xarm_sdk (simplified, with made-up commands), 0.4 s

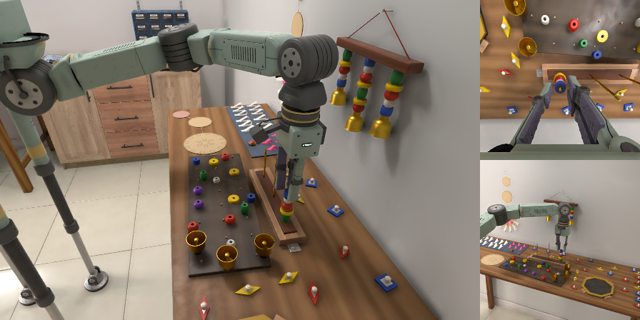R 758 -321 116, 0 0 -100, -1 100 0, 27. Base. Camera 564 -737 468, 18 82 -54, 98 -21 1
arm.set_servo_cartesian([757.8, -321.1, 116.0, 179.8, 0.2, -179.6])
arm.set_gripper_position(189)
base.move(0.0, 0.0, 0.0)

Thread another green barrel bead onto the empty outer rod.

arm.set_servo_cartesian([736.6, -319.9, 120.5, 179.8, 0.2, -179.6])
arm.set_gripper_position(192)
base.move(-0.1, -0.2, 0.0)
